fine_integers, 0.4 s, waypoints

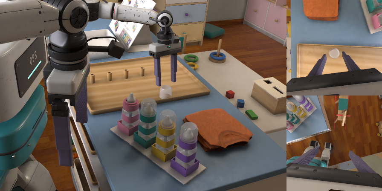R 301 -219 323, 0 0 -100, 0 -100 0, 128. L 508 495 80, 10 -14 -99, -81 -59 0, 67. Base. Camera 452 -757 760, -2 85 -52, 100 6 5
30121,-21876,32321,-31403,2,-18,12800,50821,49508,8014,27190,-13897,2338,6694,0,0,0

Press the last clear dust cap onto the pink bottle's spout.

30137,-21882,32290,-31400,5,-9,12800,51275,48960,4038,27192,-13891,2330,6694,8,0,1
